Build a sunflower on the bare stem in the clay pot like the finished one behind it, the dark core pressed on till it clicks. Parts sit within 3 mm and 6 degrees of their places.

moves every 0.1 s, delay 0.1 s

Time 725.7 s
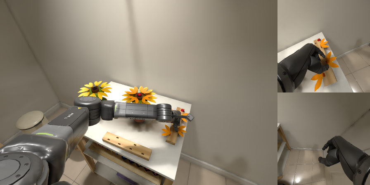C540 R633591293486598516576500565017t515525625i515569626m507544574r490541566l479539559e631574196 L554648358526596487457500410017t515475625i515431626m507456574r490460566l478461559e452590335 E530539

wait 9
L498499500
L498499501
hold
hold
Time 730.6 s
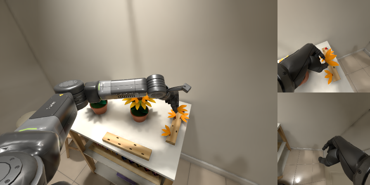C540 R633591293486598516576500566017t515525625i515569626m507544574r490541566l479539559e631574196 L545612360532593484458499409003t515468624i516443625m507456572r490459564l479461558e441575339 E530539

L459459514
L455464516e463479492
L452469517500499501500e462481489
L450475519e462485486
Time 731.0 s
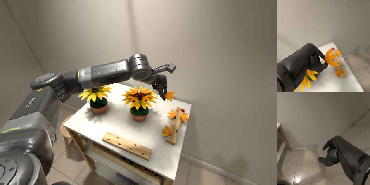C540 R633591293486598516576500566017t515525625i515569626m507544574r490541566l479539559e631574196 L529597366532594485459499409003t515468624i516443625m507456572r490459564l479461558e428566337 E530539

L448479520500499501500e464488484
L447484521e465490482
L446487521500499501500
L447492521
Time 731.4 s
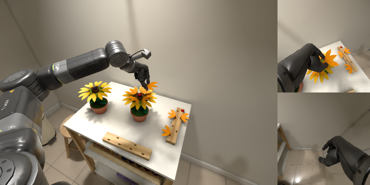C540 R633591293486598516576500566017t515525625i515569626m507544574r490541566l479539559e631574196 L508589375531594485460498408003t515468624i516443625m507456572r490459564l479461558e413561331 E530539

L446494522500499501500
L446497523
L446500522500499502500
L447504522
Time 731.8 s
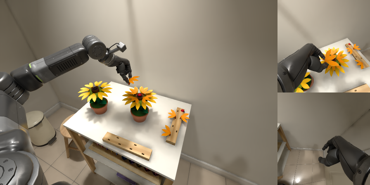C540 R633591293486598516576500566017t515525625i515569626m507544574r490541566l479539559e631574196 L487587384530594485461498408003t515468624i516443625m507456572r490459564l479461558e402559323 E530539

L447507522501499501500
L447510523
L449513522
L451518522500500501500
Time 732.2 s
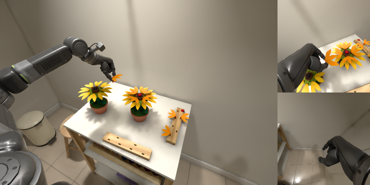C540 R633591293486598516576500566017t515525625i515569626m507544574r490541566l479539559e631574196 L465591394529595486462498407003t515468624i516443625m507456572r490459564l479461558e395558317 E530539

L453523521
L461525518
L469526513
L479524509
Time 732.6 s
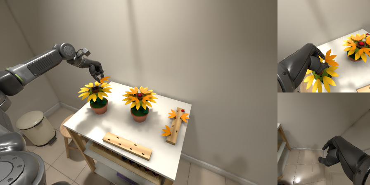C540 R633591293486598516576500566017t515525625i515569626m507544574r490541566l479539559e631574196 L447600402529595486462498408003t515468624i516443625m507456572r490459564l479461558e394559315 E530539

L486521506
L492517503
L495514501
L498507500
